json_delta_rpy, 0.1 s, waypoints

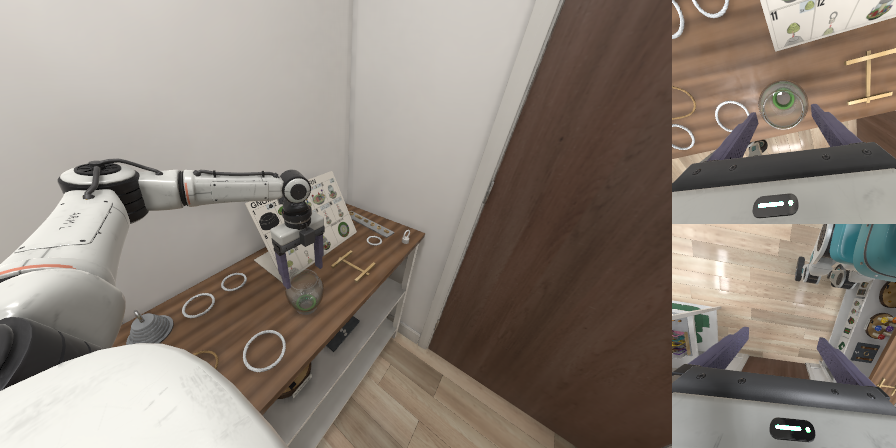R 295 -304 376, 0 0 -100, 0 100 0, 128. L 433 424 140, 0 0 -100, 99 -11 0, 100. Base. Head 40 32. Camera 139 58 589, 65 55 -53, 64 -77 0

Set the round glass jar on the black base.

{"right": {"position": {"x": 0.0, "y": 0.1, "z": 0.0}}, "left": {"position": {"x": -0.8, "y": 0.9, "z": -16.5}}, "base": {"forward": 0.1, "left": 0.0, "turn_left": 0.0}, "head": {"pan": -1.0, "tilt": 0.4}}
